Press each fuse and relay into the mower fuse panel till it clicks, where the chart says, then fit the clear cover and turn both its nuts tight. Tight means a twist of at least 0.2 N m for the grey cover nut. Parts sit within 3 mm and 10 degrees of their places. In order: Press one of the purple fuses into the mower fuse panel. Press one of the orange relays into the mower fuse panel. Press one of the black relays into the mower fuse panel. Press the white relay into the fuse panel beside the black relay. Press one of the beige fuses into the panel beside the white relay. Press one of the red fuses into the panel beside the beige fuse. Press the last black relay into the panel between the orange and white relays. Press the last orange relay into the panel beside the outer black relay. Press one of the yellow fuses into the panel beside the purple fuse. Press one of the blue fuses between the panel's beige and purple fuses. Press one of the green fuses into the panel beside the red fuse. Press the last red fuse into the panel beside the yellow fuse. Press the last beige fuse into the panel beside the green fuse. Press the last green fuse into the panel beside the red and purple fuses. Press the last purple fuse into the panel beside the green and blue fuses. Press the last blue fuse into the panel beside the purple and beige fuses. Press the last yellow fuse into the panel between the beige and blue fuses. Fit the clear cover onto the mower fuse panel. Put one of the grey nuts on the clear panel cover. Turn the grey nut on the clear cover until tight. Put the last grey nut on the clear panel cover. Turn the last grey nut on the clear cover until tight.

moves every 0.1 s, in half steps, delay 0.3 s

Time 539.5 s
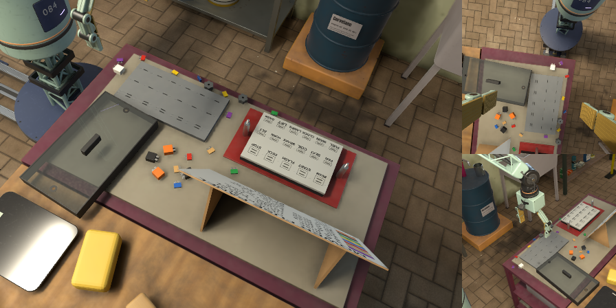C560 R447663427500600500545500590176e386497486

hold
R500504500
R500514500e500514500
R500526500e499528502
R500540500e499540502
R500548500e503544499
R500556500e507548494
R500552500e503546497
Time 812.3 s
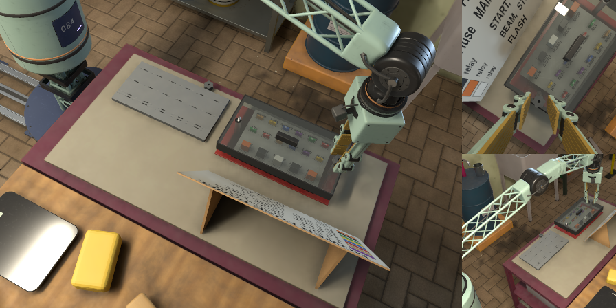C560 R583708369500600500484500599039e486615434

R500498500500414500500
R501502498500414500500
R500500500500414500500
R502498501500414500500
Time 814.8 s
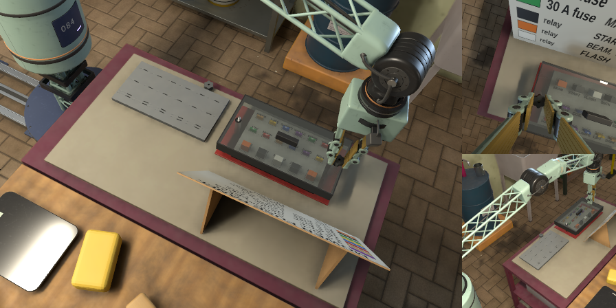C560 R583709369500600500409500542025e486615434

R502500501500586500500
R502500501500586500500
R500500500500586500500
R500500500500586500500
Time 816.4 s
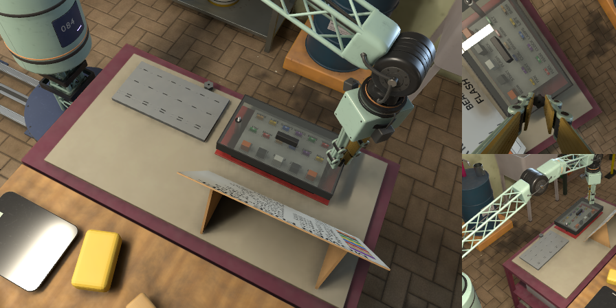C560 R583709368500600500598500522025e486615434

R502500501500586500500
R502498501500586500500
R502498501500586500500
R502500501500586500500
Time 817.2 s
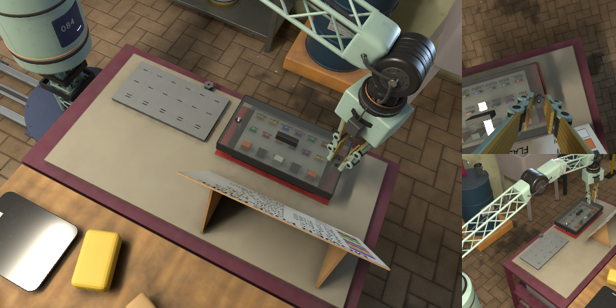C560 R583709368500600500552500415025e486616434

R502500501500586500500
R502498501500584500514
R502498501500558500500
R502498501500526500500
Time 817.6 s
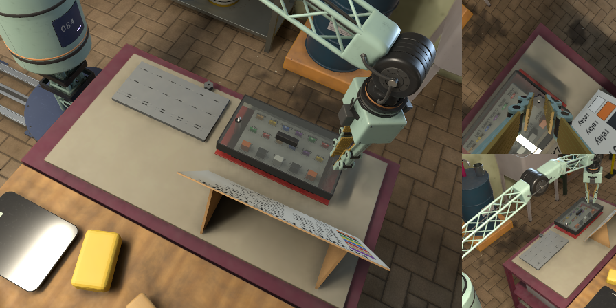C560 R583709368500600500493500400025e486616434

hold
hold
hold
R500502500500496500500
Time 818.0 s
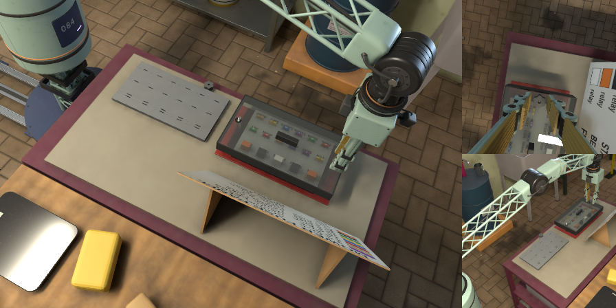C560 R584708369500600500460500408039e486616434

R500502500500472500500
R500500500500440500500
R500500500500418500500
R500500500500412500500
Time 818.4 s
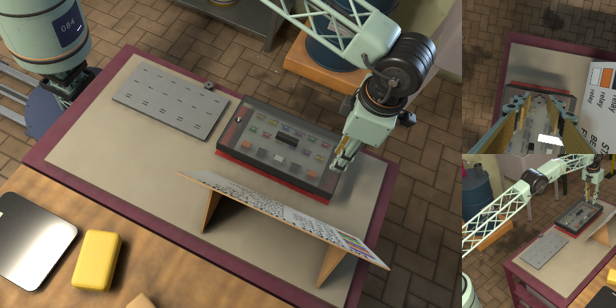C560 R584709369500600500462500407039e486616434

R500500500500412500500
R500500500500414500500
R500500500500414500500
R500500500500414500500
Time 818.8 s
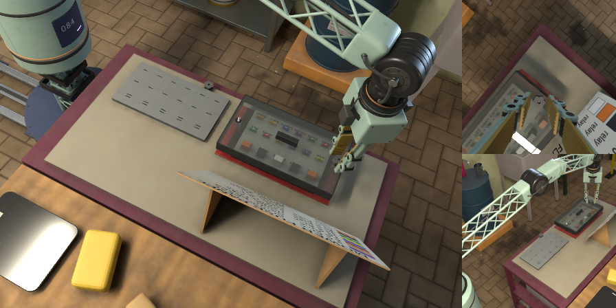C560 R584709369500600500526500403039e486616434

R500500500500414500500
R500498500500414500500
R500500500500414500500
R498500499500414500500
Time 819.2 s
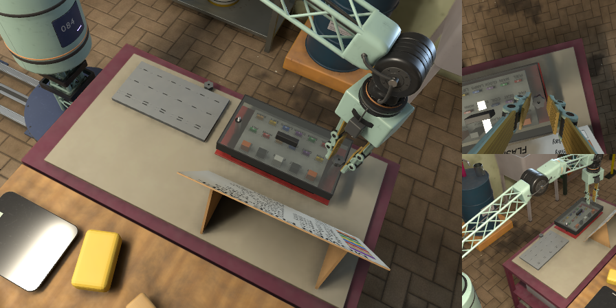C560 R584709369500600500577500437039e486616434

R500500500500416500500
R500500500500414500500
R500500500500414500500
R500500500500414500500
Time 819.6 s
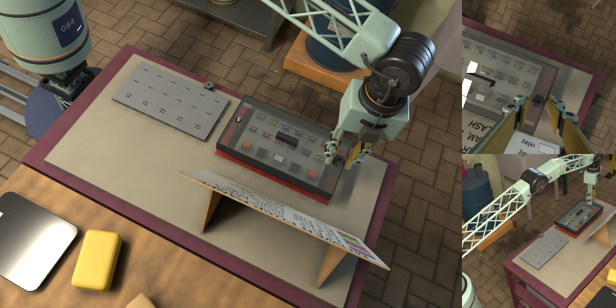C560 R583709368500600500600500493039e486615434

R500500500500414500500
R500500500500414500500
R500500500500414500500
R500500500500416500500
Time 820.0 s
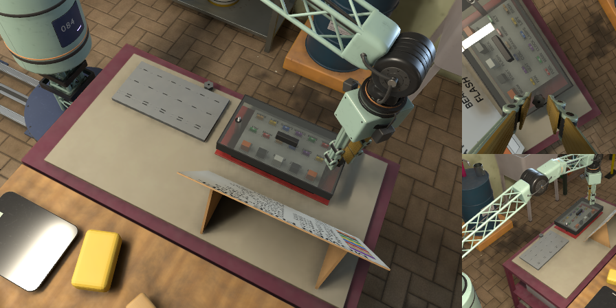C560 R583709369500600500585500552039e486615434

R500500500500416500500
R500500500498414499500
R500500500498414499500
R500498500500414500500
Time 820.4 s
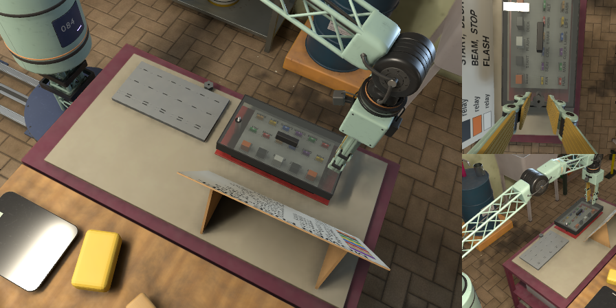C560 R583709369500600500540500592039e486615434

R500500500500414500500
R500502500500414500500
R500498500500414500500
R501500498500414500500
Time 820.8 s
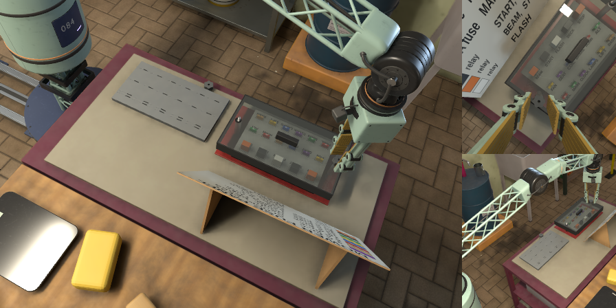C560 R583709368500600500478500598039e485614434

R500502500500414500500
R500498500500414500500
R502498501500414500500
R500500500500414500500
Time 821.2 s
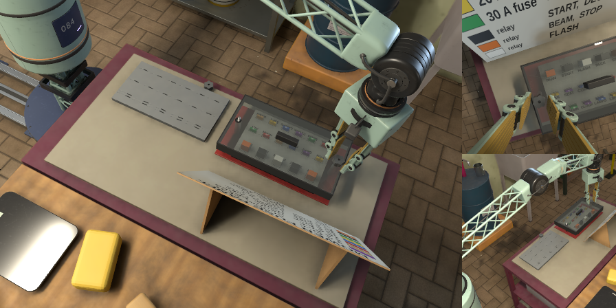C560 R583709368500600500426500567039e485615434

R500502500500416500500
R500500500500420500500
R500500500500448500500
hold
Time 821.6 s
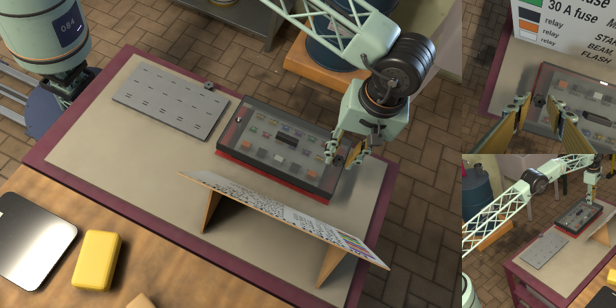C560 R583709369500600500401500511039e486616434

hold
R500502500
hold
hold
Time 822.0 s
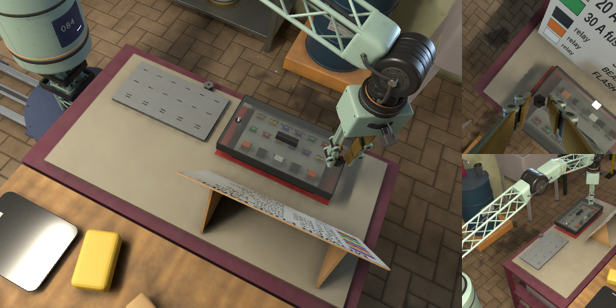C560 R583709368500600500401500488039e486616434

R500500500500500500461
hold
hold
hold
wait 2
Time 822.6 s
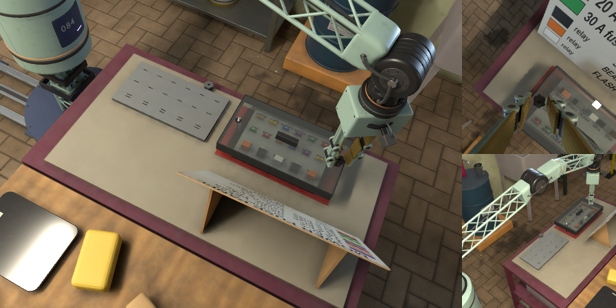C560 R583709369500600500401500488027e486616434

hold
hold
R502500501500518500500
R502500501500552500500
R502500501500578500500
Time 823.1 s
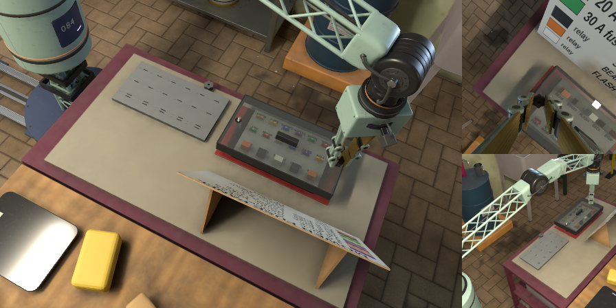C560 R583709369500600500401500488025e486616434

R500500500500586500500
R503500499500586500500
R502500501500586500500
R502500501500588500500
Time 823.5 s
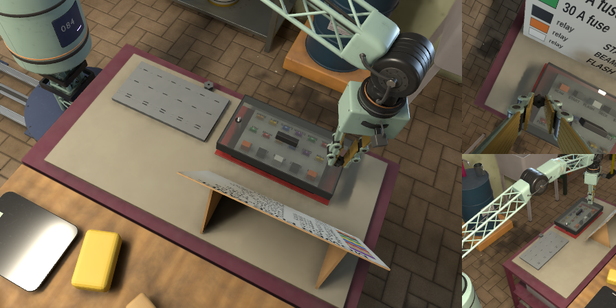C560 R583709369500600500404500527025e485614434

R502500501500588500500
R501500498500586500500
R500500500500586500500
R502500501500588500500
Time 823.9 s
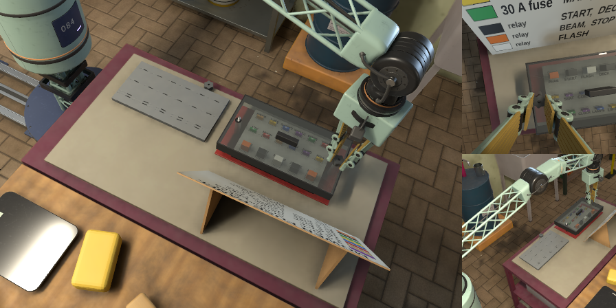C560 R583709369500600500437501578025e485614434

R502500501500586500500
R502500501500586500500
R501500498500574500500
R500500500501552498500
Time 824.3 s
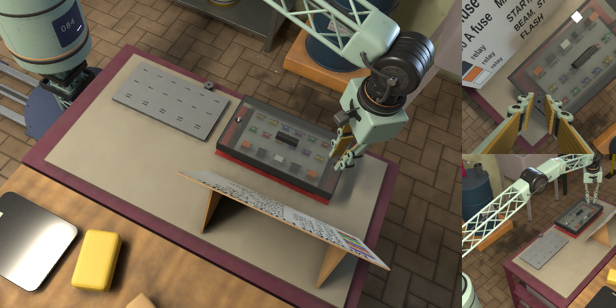C560 R583709369500600499494501600025e486614435

R500500500501534498500
R502500501500528500500
R502500501500528500500
R502500501501528498500
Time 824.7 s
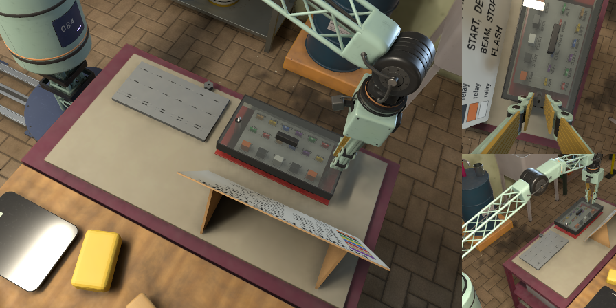C560 R583709369500600499539501592025e486615435

R500500500501528498500
R500500500501528498500
R500500500501542498500
R500500500501564498500
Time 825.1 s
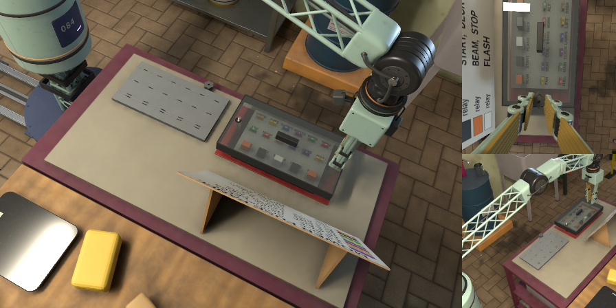C560 R583709369499600499557501582025e486615435

R500500500501580498500
R502500501501586498500
R502500501501586498500
R500500500501586498500
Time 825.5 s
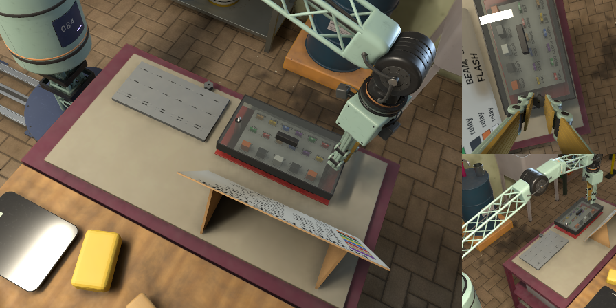C560 R583709368499600499583501556025e486616434

R500500500501586498500
R500500500499586497500
R502500501499586497500
R502500501499586497500
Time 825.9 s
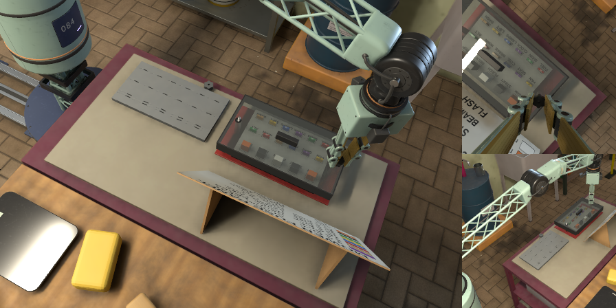C560 R583709368499600500600501497025e486618434

R502500501498586499500
R502500501498584499500
R502500501498586499500
R502500501498586499500
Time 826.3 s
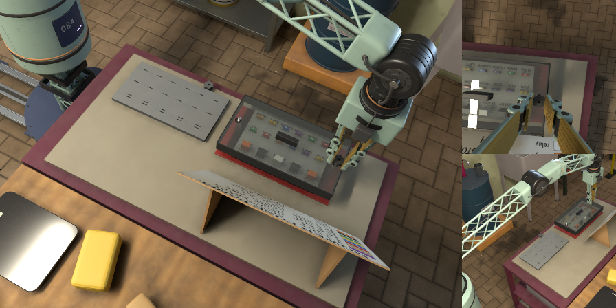C560 R583709368499600501580501440025e486618434

R502500501498586499500
R502500501498586499500
R502500501498586499500
R502500501497586501500
